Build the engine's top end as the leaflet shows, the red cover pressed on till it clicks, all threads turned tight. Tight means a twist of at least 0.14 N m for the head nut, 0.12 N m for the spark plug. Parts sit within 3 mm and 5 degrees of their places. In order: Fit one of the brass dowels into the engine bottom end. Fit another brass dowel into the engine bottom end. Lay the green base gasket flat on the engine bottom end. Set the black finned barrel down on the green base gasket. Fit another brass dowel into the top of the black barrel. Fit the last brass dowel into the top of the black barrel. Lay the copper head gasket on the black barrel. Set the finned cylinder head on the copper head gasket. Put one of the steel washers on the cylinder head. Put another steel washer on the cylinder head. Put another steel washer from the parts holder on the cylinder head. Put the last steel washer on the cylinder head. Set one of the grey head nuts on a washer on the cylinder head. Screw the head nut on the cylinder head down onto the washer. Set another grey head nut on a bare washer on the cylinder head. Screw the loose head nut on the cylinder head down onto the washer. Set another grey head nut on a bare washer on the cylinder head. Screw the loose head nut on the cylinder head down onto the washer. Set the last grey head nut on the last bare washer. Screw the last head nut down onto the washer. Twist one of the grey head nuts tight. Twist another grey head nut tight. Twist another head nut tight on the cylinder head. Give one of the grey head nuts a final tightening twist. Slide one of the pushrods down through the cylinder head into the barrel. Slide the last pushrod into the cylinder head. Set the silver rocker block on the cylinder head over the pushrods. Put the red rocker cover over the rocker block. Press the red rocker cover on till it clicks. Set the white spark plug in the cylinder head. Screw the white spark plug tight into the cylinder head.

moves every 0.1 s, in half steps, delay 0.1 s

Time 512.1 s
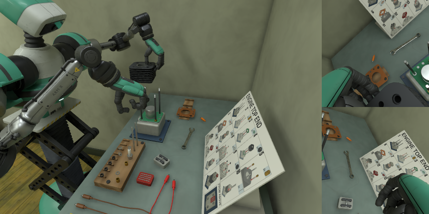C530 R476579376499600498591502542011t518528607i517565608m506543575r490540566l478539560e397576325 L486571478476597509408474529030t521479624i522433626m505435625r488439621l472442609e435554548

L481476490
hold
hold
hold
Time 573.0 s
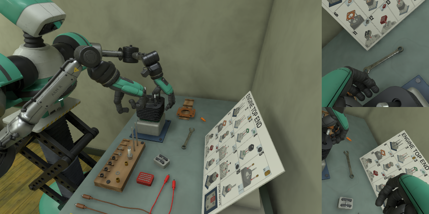C530 R475579376499600499591501542011t518528607i517565608m506543575r490540566l478539560e397576325 L497608444474596508407473525055t515488624i521419625m504418625r488418622l472416609e453568524

Lt500495500i500505500m500505500r500505500l500505500
Lt500496500i500505500m500505500r500505500l500505500
Lt500496500i500505500m500505500r500505500l500505500
Lt500496500i500505500m500505500r500505500l500505500
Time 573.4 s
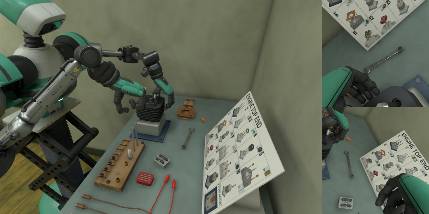C530 R475579376499600499591501542011t518528607i517565608m506543575r490540566l478539560e397576325 L497608444474596508407473525042t515483624i521426625m504425625r488424622l472423609e453568524

Lt500501500i500505500m500505500r500505500l500505500
Li500505500m500505500r500506500l500505500
Li500505500m500505500r500505500l500505500
Li500505500m500505500r500506500l500505500
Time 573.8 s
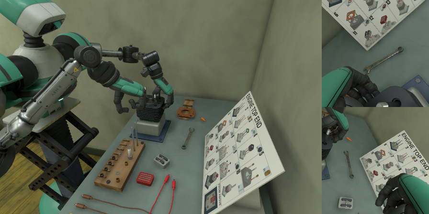C530 R475579376499600499591501542011t518528607i517565608m506543575r490540566l478539560e397576325 L497608444474596508407473525037t515483624i521432625m504431625r488431622l472429609e453568524

L500500500i501500500m500502500r500506500l500505500
Lt502477496i500511497m500505498l501504500
Lt504456485i499521492m500510496r500506498
Lt507444471i499530486m501515493r501510497
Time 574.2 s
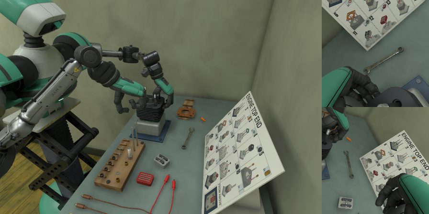C530 R475579376499600499591501542011t518528607i517565608m506543575r490540566l478539560e397576325 L498608444474596508407473526032t515481624i521434625m504434625r488435622l472435609e453568524

Lm501515493r501510496
Lt507445470i500532485m501518492l500504500
Li501532486
Lm501518493
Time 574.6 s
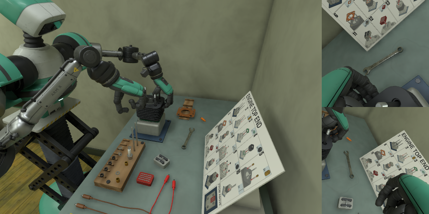C530 R475578375499600499591501542011t518528607i517565608m506543575r490540566l478539560e397576325 L497608444474596508407473526030t515479624i520435625m504434625r488435622l473437609e453568524

hold
L500498500500498500500
L500496500500498498500
L502494500498498498500l500503499
L502492500498500498500
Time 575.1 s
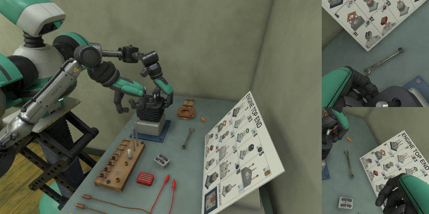C530 R475579376499600499591501542011t518528607i517565608m506543575r490540566l478539560e397576325 L497608444476597507407475526030t515479624i520434625m505434625r488435622l473439609e452568524

L502490500498500496500
L502488500498498496500
L504486500498498496500
L504484498498498496500
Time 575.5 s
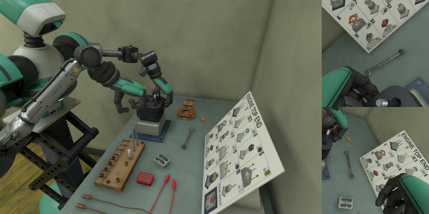C530 R475579376499600499591501542011t518528607i517565608m506543575r490540566l478539560e397576325 L497607444478597505406477527030t515479624i520434625m505434626r488435622l472439609e452568526

L504484498497498494500
Lt507445469r500508497
hold
hold
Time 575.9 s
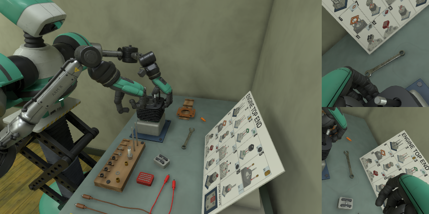C530 R476579376499600498591501542011t518528607i517565608m506543575r490540566l478539560e397576325 L497608444480598504406480527030t515479624i520435625m505434626r488435622l472440609e451569527

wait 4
L506482497
L504486498500498502500
L504488498502498504500
L502490498503498506500
L502492498
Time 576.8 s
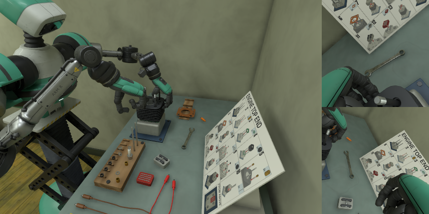C530 R476579376499600498591501542011t518528607i517565608m506543575r490540566l478539560e397576325 L497608444480598505406479526030t515479624i520434625m505434626r487435622l472440609e451569527

L500494498500500504500
L500498498503500506500
L500500498
L500502498
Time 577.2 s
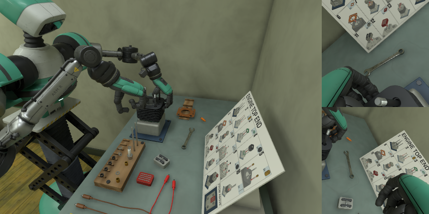C530 R475578376499600498591501542011t518528607i517565608m506543575r490540566l478539560e397576325 L497609444478597505406477527030t515479624i520434625m505434626r487435622l472440609e451569526

L500500498500498504500
hold
hold
L500500498500500502500t503468490i500517495m500509497r501504499l501501500
L500500500500500500500t500499500i500500501m500501500r500500501l500499500
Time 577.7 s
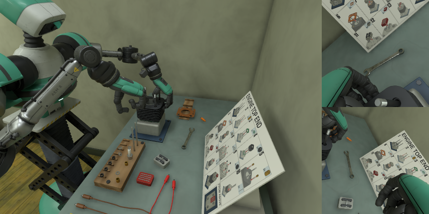C530 R475579376499600498591501542011t518528607i517565608m506543575r490540566l478539560e397576325 L497609444477597505406477527030t515479624i520434625m505434625r487435622l472440609e452569526

Lt500501500i500499500m500499500r500499500
Lt500501500i500498500m500498500r500498500l500498500
Lt500500499i500498499m500498499r500497499l500497500
L498496500t500501500i500497500m500497500r500497500l500497500
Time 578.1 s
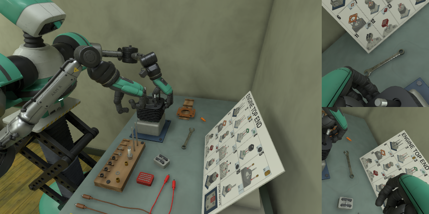C530 R475579375499600499591501542011t518528607i517565608m506543575r490540566l478539560e397576325 L498609444478597505406478527035t515482625i520433626m505433626r487434622l472439609e451569526

L498482500t500504500i500493500m500492500r500492500l500489500
L500462500t500508500i500488500m500488500r500487500l499484501
L500436500t500505500i501490500l499483500
L500416502t500502500l501489500
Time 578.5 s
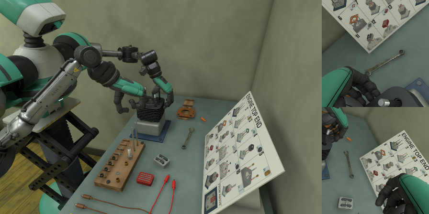C530 R475579376499600499591501542011t518528607i517565608m506543575r490540566l478539560e397576325 L497605444478597505406477527046t515486624i520425626m505425626r487426622l472428609e452568526

L494408505500500498500t500499500m499498500e508460495
L487410509
L470430519501498494500t500499500
L459452527499498492500t500499500
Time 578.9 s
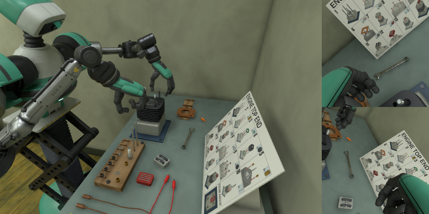C530 R475579375499600499591501542011t518528607i517565608m506543575r490540566l478539560e397576325 L496585445479598505406478527054t515488624i521419626m504419625r487419622l472417609e453560526

L460470524499498494500
L472480519500498496500
L485490510
hold
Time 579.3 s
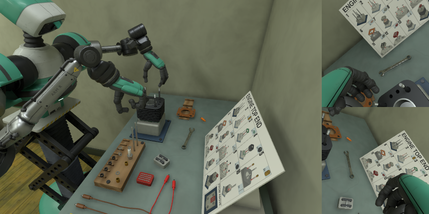C530 R475578376499600499591501542011t518528607i517565608m506543575r490540566l478539560e397576325 L489580450483599504405483525053t515487624i521419626m504419625r487419622l473417609e450559530

hold
hold
Ri500501500
Rt500498504i499505506
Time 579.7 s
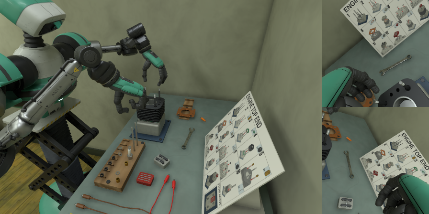C530 R475579376499600499591501542011t518528607i517565608m506543575r490540566l478539560e397576325 L488580450483599504405483525053t515487624i521419626m504419625r487419622l473417609e450558531

Rt500487513i497516515
Rt499473517i497530516
Rt499466512i499533508
Rt500473504i501522501
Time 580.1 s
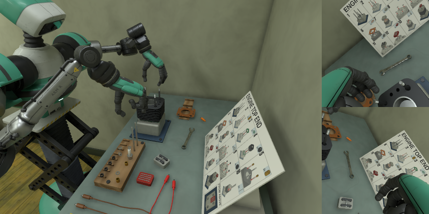C530 R475579376499600499591501542051t517503624i514595625m506543575r490540566l478539560e397576325 L488580450483599504405483525053t515487624i521419626m504419625r487419622l473417609e450558531

Rt498486500i501510499
Rt498494499i500504500
Ri500501500
hold
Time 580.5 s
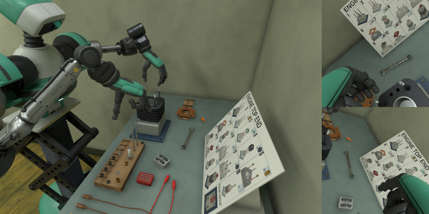C530 R475579376499600499591501542071t515489623i515606624m506543575r490540566l478539560e397576325 L488580450483599504405483525053t515487624i521419626m504419625r487419622l473417609e450558531

R498502498500498500500t500503501i500498501
R493514493502492502500t500509501i500493501
R486530483504484504500t500511501i500488501
R479558470509476505500t500512500i500488500
R476578462511470505500t500511500i500487500
